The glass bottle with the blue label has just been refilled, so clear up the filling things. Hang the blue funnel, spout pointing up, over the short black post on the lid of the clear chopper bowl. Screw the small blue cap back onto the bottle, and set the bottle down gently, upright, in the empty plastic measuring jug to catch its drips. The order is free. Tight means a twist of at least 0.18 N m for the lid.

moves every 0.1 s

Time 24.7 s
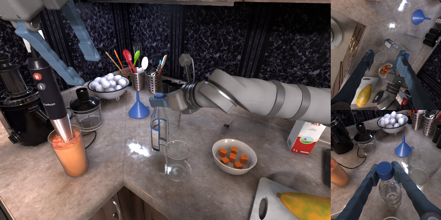C533 R493573381443546568576500565023e611554320 L460533337513591540526458587051e385507272

R524446523500503500500
R528446527
R527446529501503501500
R525449534501504501500
R520454541501505500500
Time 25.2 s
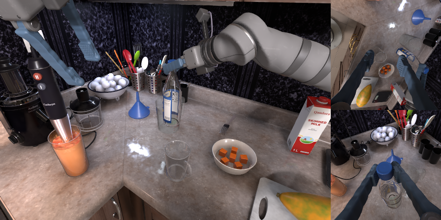C533 R505549393445546570579500562023e613544317 L460533337513591540526458587051e385507272

R509466550501506500500
R498479556501507500500
R490493556501507500500
R487501549501507500500
R488505538501506500500
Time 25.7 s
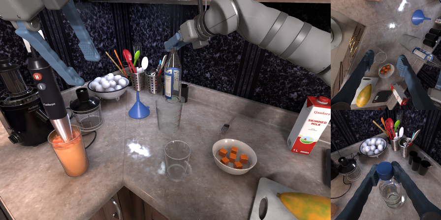C533 R505540417452546575584500554023e600539324 L460533337513591540526458587051e385507272

R490505527
R494503514500502500500
hold
R499500500
hold
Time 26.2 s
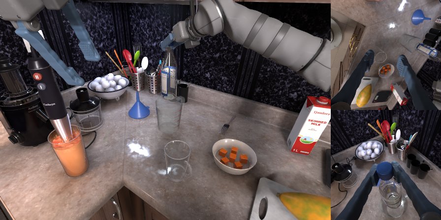C533 R502542424455546577586499551023e594539327 L460533337513591540526458587051e385507272

hold
hold
hold
R500500500
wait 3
R500510499
R500522499
R500538500
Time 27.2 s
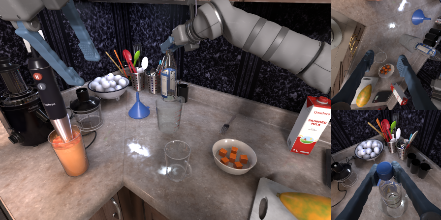C533 R502545424455546577586499551023e595541327 L460533337513591540526458587051e385507272

R500548500
R500557499
R501560499
R501555499
R500547499
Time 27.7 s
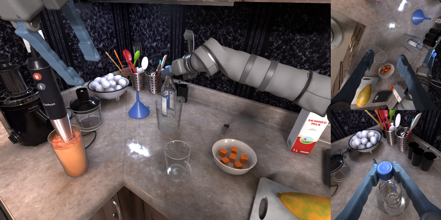C533 R502570424455546577586499551023e599554327 L460533337513591540526458587051e385507272

R500534499
R500524499
R500515499
R500511499
hold
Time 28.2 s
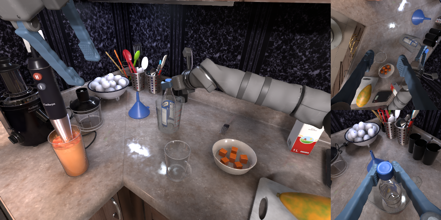C533 R502582424455546577586499551023e600559327 L460533337513591540526458587051e385507272

R500503500
hold
hold
R500501500500500500540
hold
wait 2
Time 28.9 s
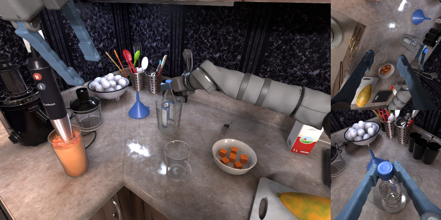C533 R502582424455546577586500551039e600560327 L460533337513591540526458587051e385507272

hold
hold
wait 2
R502497496
R507491488
R514483477
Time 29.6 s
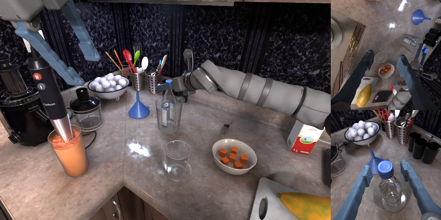C533 R503581423455546577586500551063e601559326 L460533337513591540526458587051e385507272

R520476467
R512477464500502500500
R493484466501504500500
R472495474502507500500
R458505484503509501500
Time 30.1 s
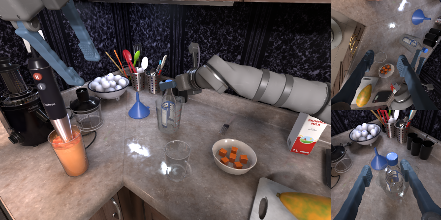C533 R504574408459545579588499547063e606555323 L460533337513591540526458587051e385507272

R453511491503509501500e456475521
R457513497503508501500e453444515
R466510501503507500500e449421505
R474510503502507500500e444420498
R475513508502508501497e430428494
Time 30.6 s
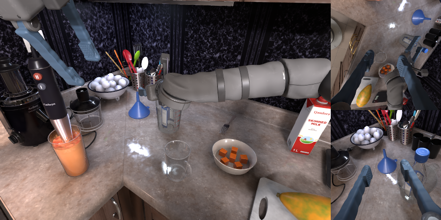C533 R485578406468540586593498536063e584532329 L460533337513591540527458587051e385507272

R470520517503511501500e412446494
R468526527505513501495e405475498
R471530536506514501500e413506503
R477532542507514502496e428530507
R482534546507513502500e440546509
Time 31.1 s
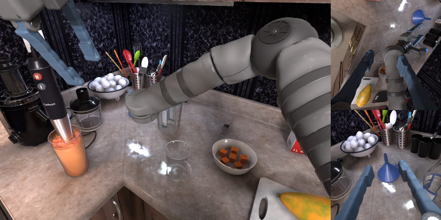C533 R472589419484532593598498517054e546523329 L460533337513591540526458587051e385507272

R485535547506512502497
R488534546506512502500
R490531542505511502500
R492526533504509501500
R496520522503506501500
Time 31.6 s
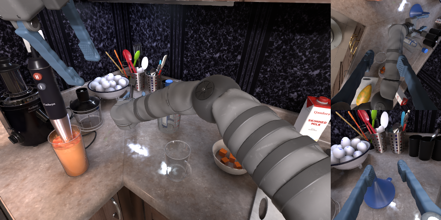C533 R466602440500523597600500500051e524549330 L460533337513591540526458587051e385507272

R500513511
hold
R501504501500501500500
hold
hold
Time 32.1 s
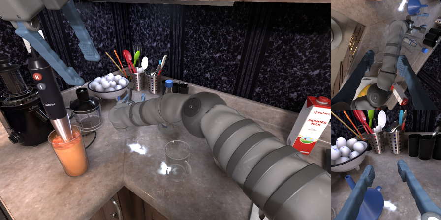C533 R466605442503521598600500496051e521556330 L460533337513591540526458587051e385507272

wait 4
R501501500
hold
hold
hold
R496500499498497500500
R491500496496493500500
